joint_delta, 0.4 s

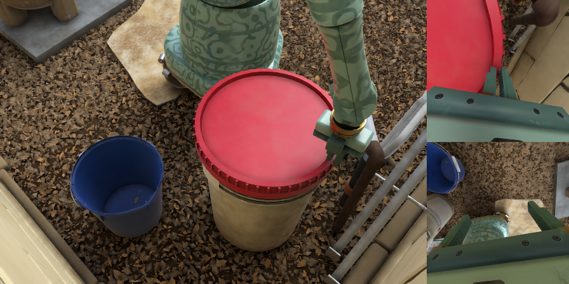R joints 142 61 -115 133 -113 93 -138, 477 -221 698, 1 -1 -100, 0 -100 1, 110. L joints -21 133 -52 103 -117 -24 76, 311 642 520, -1 3 -100, -14 99 3, 8. Torso joints 14. Camera 855 811 1326, -39 -41 -82, -70 71 -2

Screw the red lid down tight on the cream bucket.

R500500500499500500499500 L497500520493488519462492
